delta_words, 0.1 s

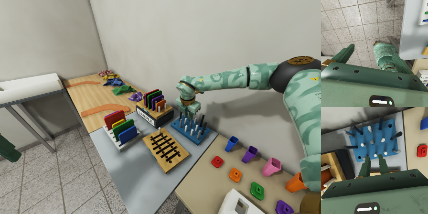R 156 385 457, 22 96 20, 68 0 -73, 24. L -410 246 120, 0 100 -1, 93 0 38, 110. Base. Head -22 35. Camera 529, 0 58 82, 100 0 0

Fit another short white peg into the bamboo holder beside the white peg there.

R down 8 tipaway 0 L right 0 B500500500 E499500
